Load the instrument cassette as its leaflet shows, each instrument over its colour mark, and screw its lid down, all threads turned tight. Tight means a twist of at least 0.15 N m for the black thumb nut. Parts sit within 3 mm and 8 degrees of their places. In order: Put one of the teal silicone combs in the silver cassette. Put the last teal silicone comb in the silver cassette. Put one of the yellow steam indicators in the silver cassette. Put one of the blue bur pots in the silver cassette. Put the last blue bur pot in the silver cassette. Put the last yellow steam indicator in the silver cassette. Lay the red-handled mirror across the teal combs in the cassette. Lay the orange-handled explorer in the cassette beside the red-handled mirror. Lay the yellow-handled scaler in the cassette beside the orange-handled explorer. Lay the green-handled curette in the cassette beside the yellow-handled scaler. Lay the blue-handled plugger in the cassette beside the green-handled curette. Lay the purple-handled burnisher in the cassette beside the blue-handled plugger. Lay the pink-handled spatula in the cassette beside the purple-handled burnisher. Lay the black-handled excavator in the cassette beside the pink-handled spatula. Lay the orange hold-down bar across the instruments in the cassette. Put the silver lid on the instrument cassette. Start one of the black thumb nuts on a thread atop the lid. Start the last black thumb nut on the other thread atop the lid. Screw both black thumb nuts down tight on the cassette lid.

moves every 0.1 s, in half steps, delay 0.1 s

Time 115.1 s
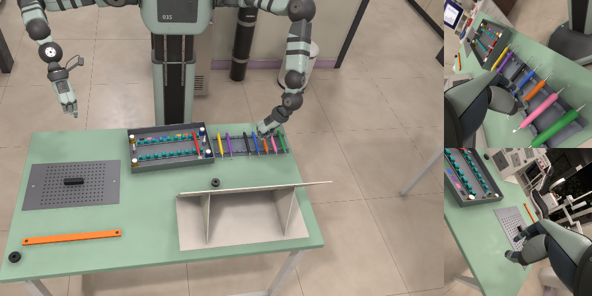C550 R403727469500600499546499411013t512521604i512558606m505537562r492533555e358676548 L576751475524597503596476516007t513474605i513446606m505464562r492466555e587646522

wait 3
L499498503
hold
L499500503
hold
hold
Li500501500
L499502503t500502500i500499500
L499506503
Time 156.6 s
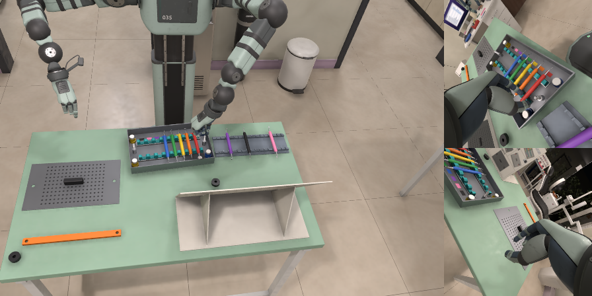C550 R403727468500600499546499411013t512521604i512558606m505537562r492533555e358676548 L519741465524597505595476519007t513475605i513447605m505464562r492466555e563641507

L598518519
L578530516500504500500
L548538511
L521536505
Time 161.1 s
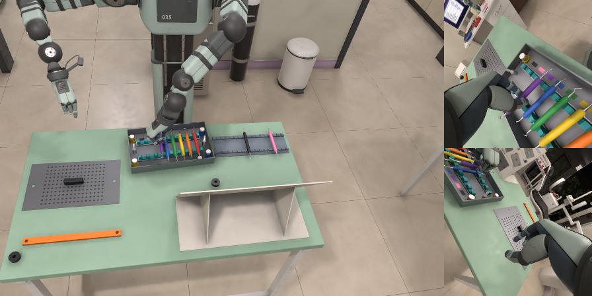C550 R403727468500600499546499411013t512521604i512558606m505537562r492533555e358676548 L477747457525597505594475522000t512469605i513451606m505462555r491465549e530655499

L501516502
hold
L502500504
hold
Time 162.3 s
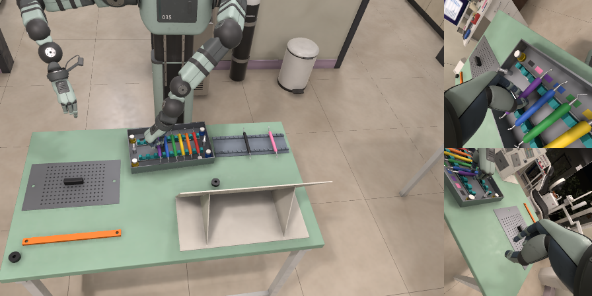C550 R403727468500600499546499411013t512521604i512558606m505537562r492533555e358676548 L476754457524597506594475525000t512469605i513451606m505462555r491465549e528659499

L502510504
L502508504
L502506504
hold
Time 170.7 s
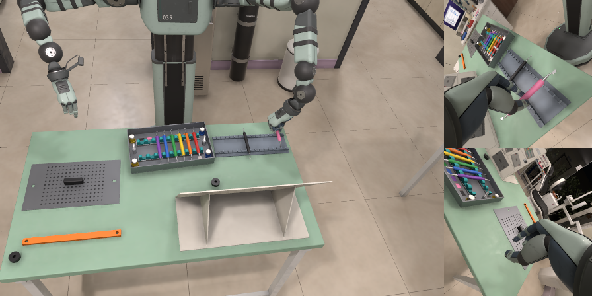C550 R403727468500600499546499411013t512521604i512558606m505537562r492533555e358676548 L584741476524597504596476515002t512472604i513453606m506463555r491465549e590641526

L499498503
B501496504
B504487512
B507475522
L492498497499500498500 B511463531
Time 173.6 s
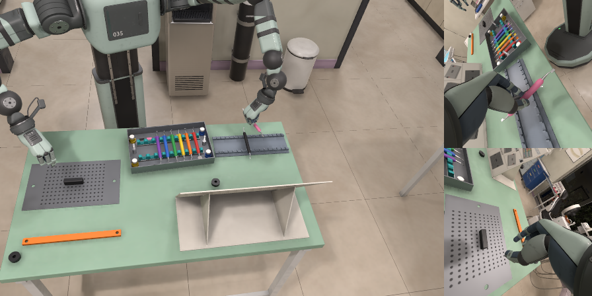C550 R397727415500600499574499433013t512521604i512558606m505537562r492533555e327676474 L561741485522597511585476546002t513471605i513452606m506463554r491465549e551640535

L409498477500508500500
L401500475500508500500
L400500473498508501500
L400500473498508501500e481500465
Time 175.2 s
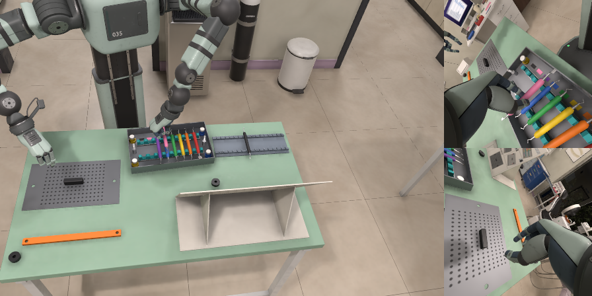C550 R397727415500600499574499433013t512521604i512558606m505537562r492533555e327676474 L476743459524597507594475524002t513472605i514452606m506463554r491465549e519642497

L462538493
L486534498
L498522501
L501508502
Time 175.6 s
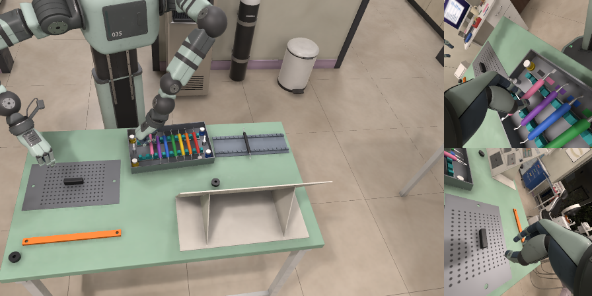C550 R397727415500600499574499433013t512521604i512558606m505537562r492533555e327676474 L469750457524597506594476522002t513472605i514452606m506463554r491465549e514647494

L501502502
hold
hold
hold
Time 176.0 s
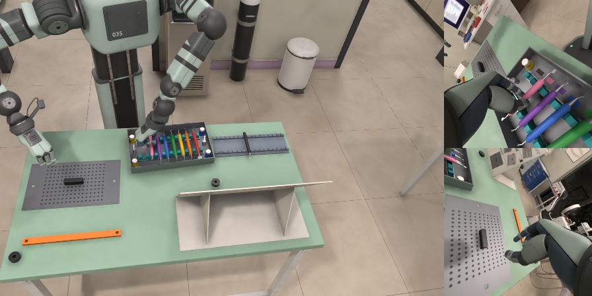C550 R397727415500600499574499433013t512521604i512558606m505537562r492533555e327676474 L469752457524597505594476522002t513472605i514452606m506463554r491465549e514648493

L502498504
hold
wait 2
L501502502
L501506502
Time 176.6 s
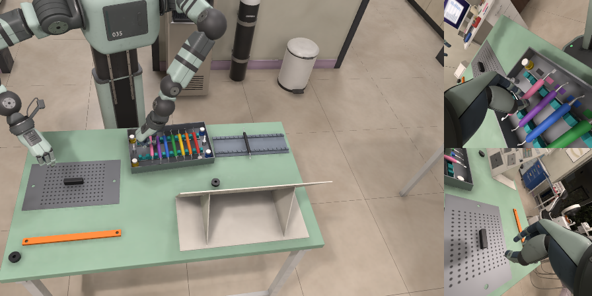C550 R397727415500600499574499433013t512521604i512558606m505537562r492533555e327676474 L469752457524597505594476523002t513472605i514452606m506463554r491465549e514648493

L498510501500498500500
L500510500
L501510502500498500500
L501510502
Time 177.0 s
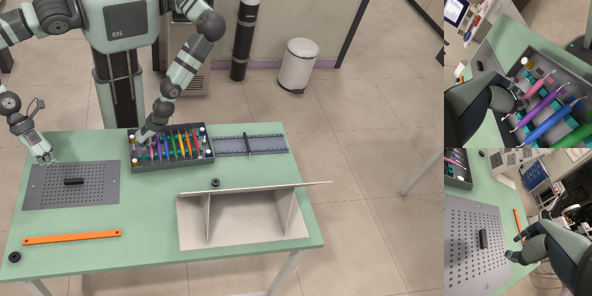C550 R397727415500600499574499433013t512521604i512558606m505537562r492533555e327676474 L469754456524597506594476523002t513472605i514452606m506463554r491465549e514650493

L499510503
L501508502
hold
L502500504
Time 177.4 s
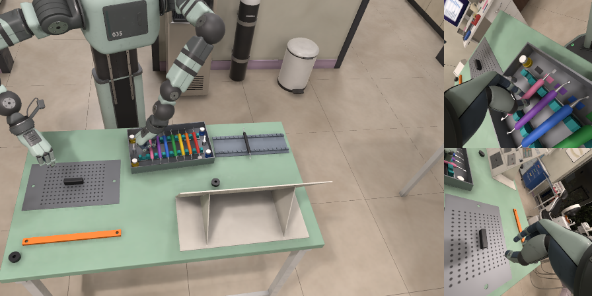C550 R397727415500600499574499433013t512521604i512558606m505537562r492533555e327676474 L469756456524597506594476524002t513472605i514453606m506463554r491465549e513652492

hold
Lt501492498i501508497
Lt500496499i500504499
Lt500500499i500499500
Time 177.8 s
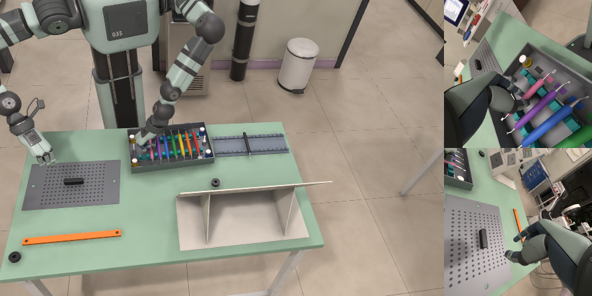C550 R397727415500600499574499433013t512521604i512558606m505537562r492533555e327676474 L469756456524597506594476524002t513472605i514453606m506463554r491465549e513652492

Lt500501500
hold
Lt500501500i500499500
Lt500501500i500498500
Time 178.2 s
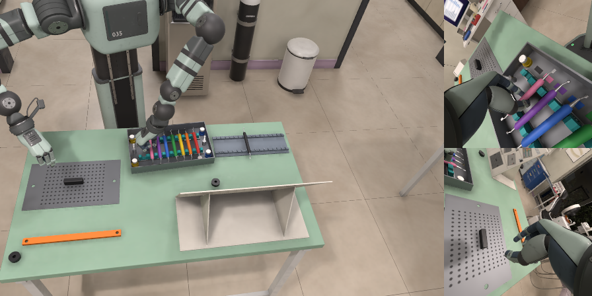C550 R397727415500600499574499433013t512521604i512558606m505537562r492533555e327676474 L469756456524597506594476524004t513474605i514451607m506463554r491465549e513652492

Lt500505500i499494499m500500501r500500501
Lt500504500m500501503r500501503
Lt500502500i499497499m500502504r500501505
Lt500499500m500502504
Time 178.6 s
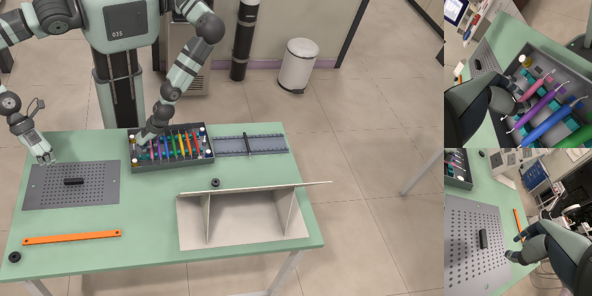C550 R397727415500600499574499433013t512521604i512558606m505537562r492533555e327676474 L469756456524597506594476524010t513477605i513446606m506463556r492465550e513652492

L499488503t500497500m500501503r500500504
L502468504i500501500
L513450504m500500502
L531438507
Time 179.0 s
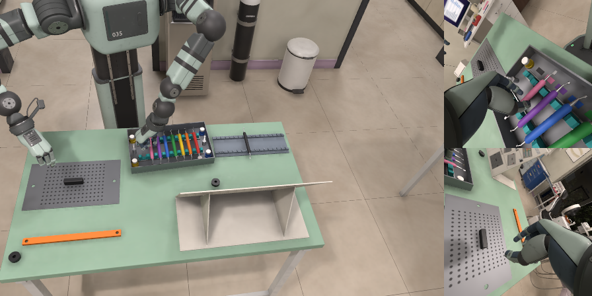C550 R397727415500600499574499433013t512521604i512558606m505537562r492533555e327676474 L469752456524597506594476524007t513475605i513446605m506465560r492466555e514649493

L555444510500502500500m500499501
L582462514e548472536
L599482516500502500500m499499501e554486539
L606492517500504500500e549490538
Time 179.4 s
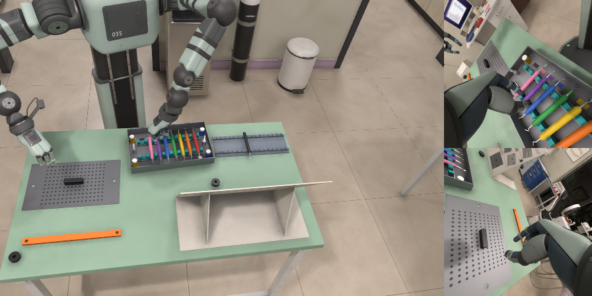C550 R397727415500600499574499433013t512521604i512558606m505537562r492533555e327676474 L485742459524597505594476523007t513475605i513447605m506464561r492466555e524640501

L607496514e543494534
L604498513500502500500m500499501e540498533
L605500515502502499500e535500532
L606500517501504497500e531504529
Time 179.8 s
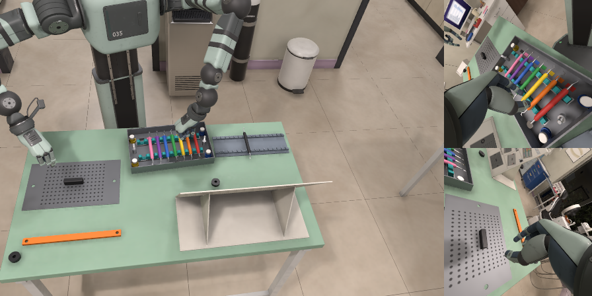C550 R397727415500600499574499433013t512521604i512558606m505537562r492533555e327676474 L508741462523597505595476520007t513475605i513447605m505464562r492466555e533638509

L606498517499504498500e527504526
L606498517500504500500
L605498515
L605500515500502500500
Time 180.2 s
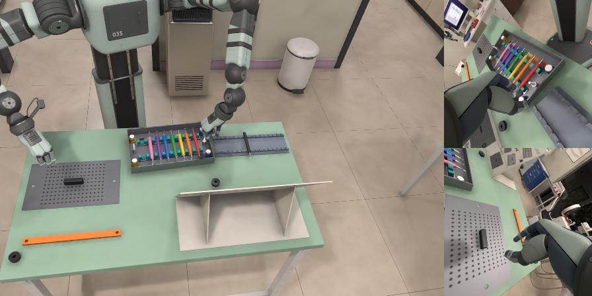C550 R397727415500600499574499433013t512521604i512558606m505537562r492533555e327676475 L530741465524597505595476518007t513475605i513447605m505463562r492466555e539639515

L605502515500504500500
L606504517
L596514515499502498500
L579528513499502498500
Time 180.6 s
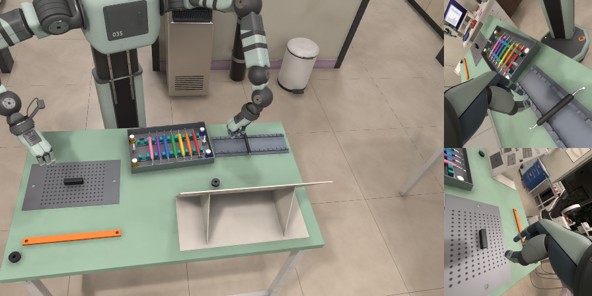C550 R397727415500600499574499433013t512521604i512558606m505537562r492533555e327676475 L550742467524597504596476516007t513475605i513447605m505463562r492466555e542642516

L552536509
L525536505
L506528503
L499516503
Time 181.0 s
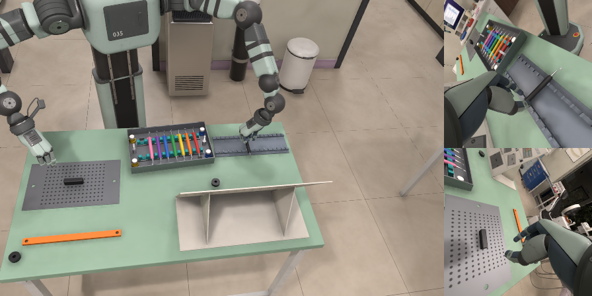C550 R397727415500600499574499433013t512521604i512558606m505537562r492533555e327676475 L560749469524597504596476515007t513475605i513447605m505463562r492466555e543651515

hold
hold
L501500502
L501500502
hold
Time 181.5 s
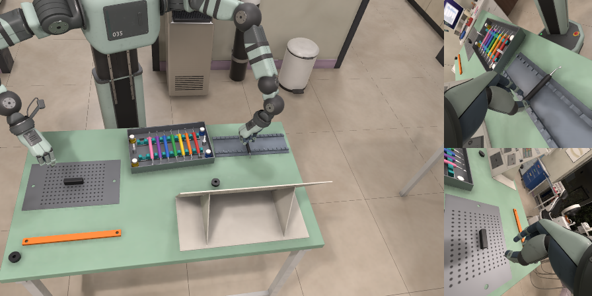C550 R397727415500600499574499433013t512521604i512558606m505537562r492533555e327676475 L560751469525597504596475515007t513475605i513447605m505463562r492466555e543653515

hold
L499500503
L498508501501502502500t500501500i500498500
L496518500
L497524499
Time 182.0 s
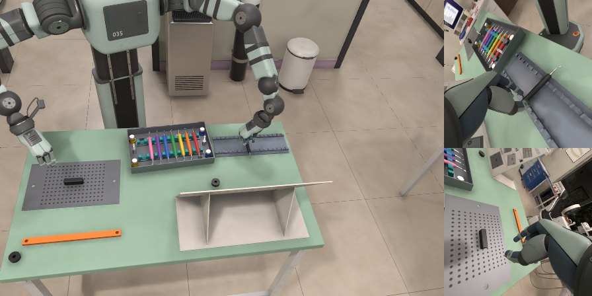C550 R397727415500600499574499433013t512521604i512558606m505537562r492533555e327676475 L559752469524597504596476514008t513475605i513446605m505463562r492466555e543655514

L498524501498500501500
L499518503
L500510504
L501504502
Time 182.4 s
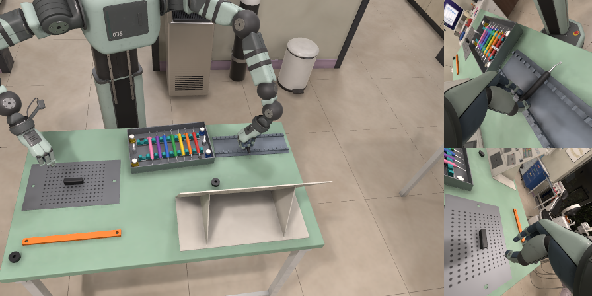C550 R397727415500600499574499433013t512521604i512558606m505537562r492533555e327676475 L559757468523597504596476514009t513476605i513445605m505463562r492466555e542659514

hold
hold
hold
Lt500495500i500503500
Lt500493500i500505500
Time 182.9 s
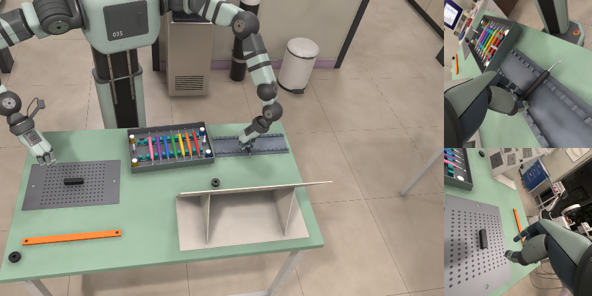C550 R397727415500600499574499433013t512521604i512558606m505537562r492533555e327676475 L559757468523597504596476514009t513476605i513445605m505463562r492466555e542659513

hold
Lt499493499i500505500
Lt500499499i501505500
Lt500494498i500504499
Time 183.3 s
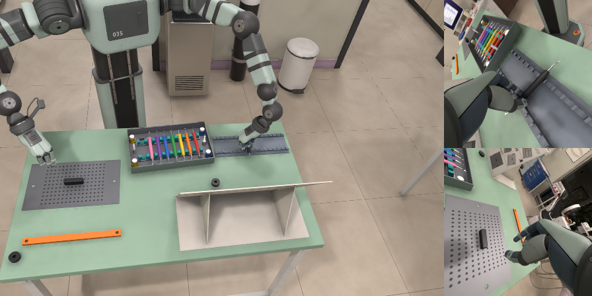C550 R397727415500600499574499433013t512521604i512558606m505537562r492533555e327676475 L559757468523597504596476514002t513471605i513449606m505463562r492466555e542659513

Lt501491497i501508497m500500497r500500498
Lt501490497i501507497
L499488503t501490497r500500498
L497468504m500500497r500500498
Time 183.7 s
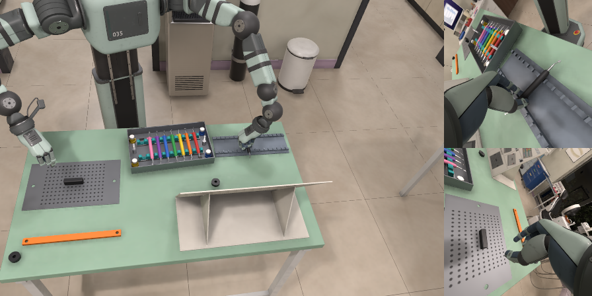C550 R397727415500600499574499433013t512521604i512558606m505537562r492533555e327676475 L559757468523597504596476514001t513470605i513451605m505463560r492466554e542659513

L488446502i501507498r500500498
L470434498
L443440494502498499500t501492498m500500497r500500498e493442508
L415460488
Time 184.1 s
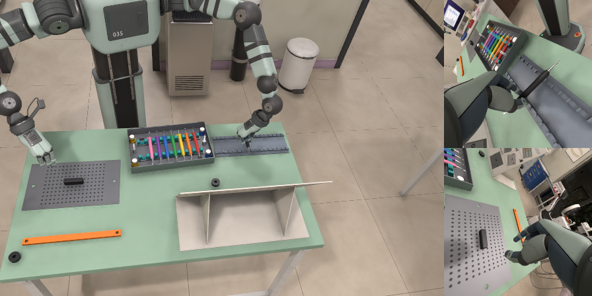C550 R397727415500600499574499433013t512521604i512558606m505537562r492533555e327676475 L555746467523597503596476515000t513469604i513450606m505463558r492466551e542646515

L398478486500498500500
L391490482m500500498r500499498
L391498482500498500500
L390500483500498500500
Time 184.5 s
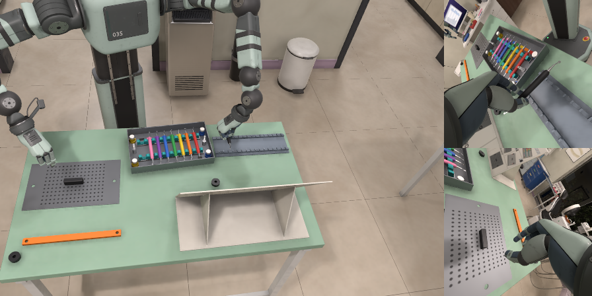C550 R397727415500600499574499433013t512521604i512558606m505537562r492533555e327676474 L536742464524597504596476516000t513469605i513450606m505463555r492465550e539641514

L391498485500496500500
L391498485e474504471
L391498485498498501500
L392500484498498501500
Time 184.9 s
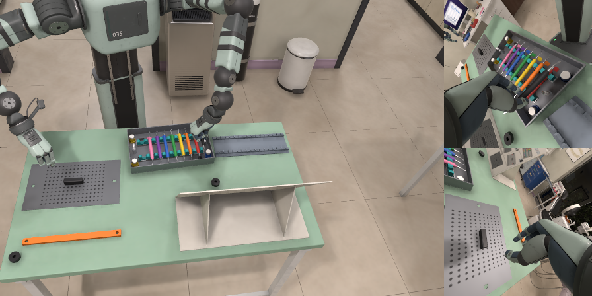C550 R397727415500600499574499433013t512521604i512558606m505537562r492533555e327676474 L509742459524597505595475518000t513469605i513450606m505463554r492465549e532640507

L391500482
L390500483501498502500
L391500485500496500500
L392502484
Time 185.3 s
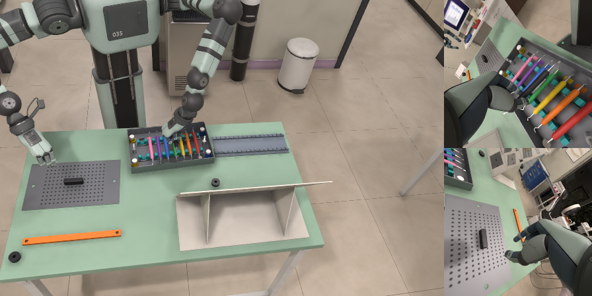C550 R397727415500600499574499433013t512521604i512558606m505537562r492533555e327676474 L486742455524597505595475520000t513469605i513450606m505463554r492465549e520641498

L400510485498498501500
L415524488e448540466
L439536491
L469538496
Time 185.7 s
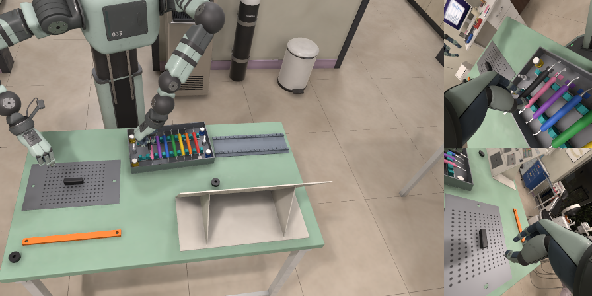C550 R397727415500600499574499433013t512521604i512558606m505537562r492533555e327676474 L467745451524597505595475521000t513469605i513450606m505463554r492465549e511645493

L491530500500498500500
L499516503
L502506504
hold
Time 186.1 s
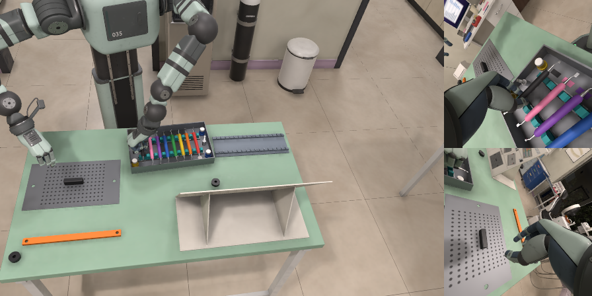C550 R397727415500600499574499433013t512521604i512558606m505537562r492533555e327676474 L463752450524597506594475522000t513469605i513450606m505463554r492465549e508651490

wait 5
L502498504
hold
hold
hold
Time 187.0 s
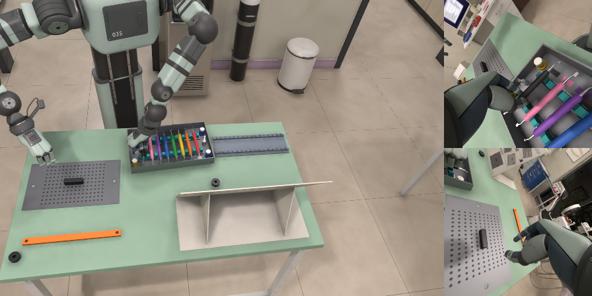C550 R397727415500600499574499433013t512521604i512558606m505537562r492533555e327676474 L463752450524597506594475522000t513469605i513450606m505463554r492465549e508651490

L502500504i501509497
L504506503501498502500
L504510503
L504510503503496501500
L504508503
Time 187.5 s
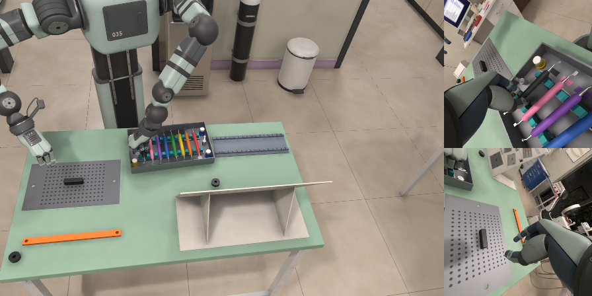C550 R397727415500600499574499433013t512521604i512558606m505537562r492533555e327676474 L464753450524597507594476523000t513469605i513450605m505463554r492465549e508652490

L504510503
L502510504
L500508504
hold
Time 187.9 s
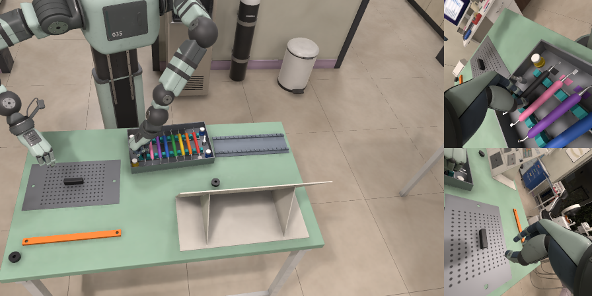C550 R397727415500600499574499433013t512521604i512558606m505537562r492533555e327676474 L464756450523597508594475523000t513469605i513450605m505463554r492465549e508654490

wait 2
Ri500501500
Rt500494501i501508501m500500508
Rt500482502i501518501m499506525
Rt500473500i503525500m498529540
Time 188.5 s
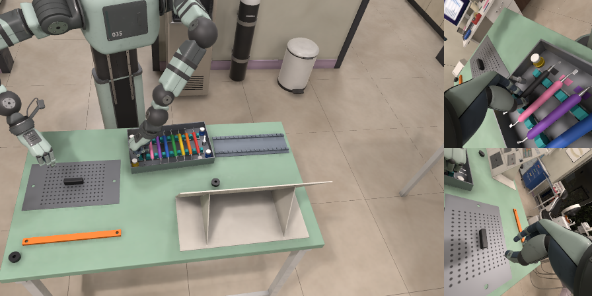C550 R397727415500600499574499433018t512519605i513562606m505536567r492533555e327676474 L464756451523597508594475523000t513469605i513450605m505463554r492465549e508654490

Rt500474498i506523498m499545534
Rm500543518
Ri504506498m502530503
Ri502503499
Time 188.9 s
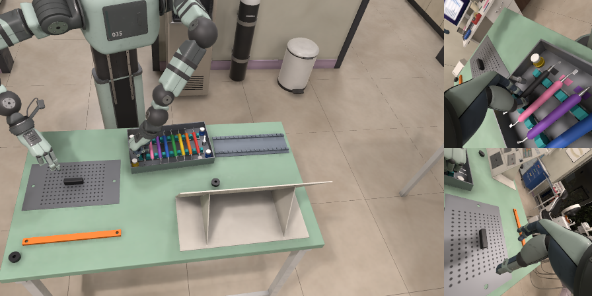C550 R397727415500600499574499433079t512492604i518587605m504580606r492533555e327676474 L464756451524597508594475523000t513469605i513450605m505463554r492465549e508654490

hold
R501498502t500505501i501500500m500498500 Lt500494498i501508497
R506502490500506500500t500508501i500496500m500494500 Lt500497499i500503499
R516506474500514500500t500511501i500492500m500490500e507422467 Lt500501500i500499500
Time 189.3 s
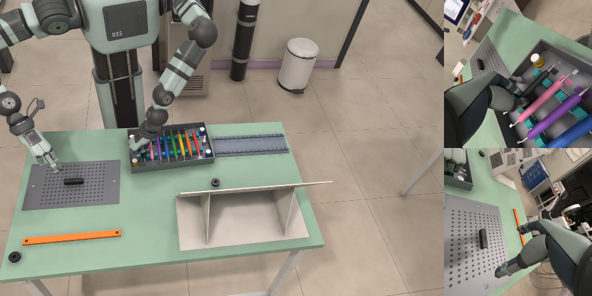C550 R397727415500600499574499433081t512491604i520587605m505588605r492533555e327676474 L464756451524597508594475523000t513469605i513450605m505463554r492465549e508654490

R522510455500522500500t500511500i500491500m500489500e529366442 L503498501
R527516443500526500500t500511500i500493499m500489500e559362427 Lt500501500
R537520433500530500500t500511500i500493499m500489500e587398416 Lt500501500i500499500
R543522423497534499500t500512500i500492500m500489500 Lt500503500i499498500
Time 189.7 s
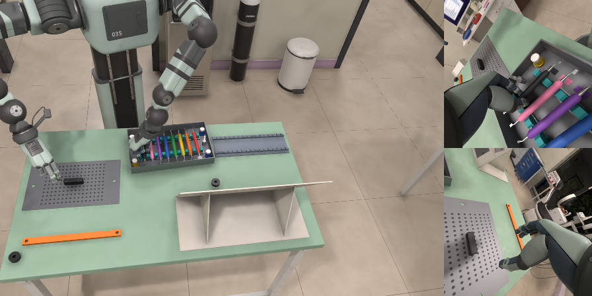C550 R401729406500600500564500423059t512504604i520577606m505576605r492533555e334653463 L464756450524597508594475523002t513470605i513448606m505463554r492465549e508654490

R548524419499538498500t500511500i500490500m500489500 Lt500503500i499497500
R549524416499538498500t500504500i500489500m500495500 Lt500503500
R549526416499538498500t500503500i500494500m500495500 L500488504i500499500
R547532417498538501500t500502500i500496500m500497500 L500470504
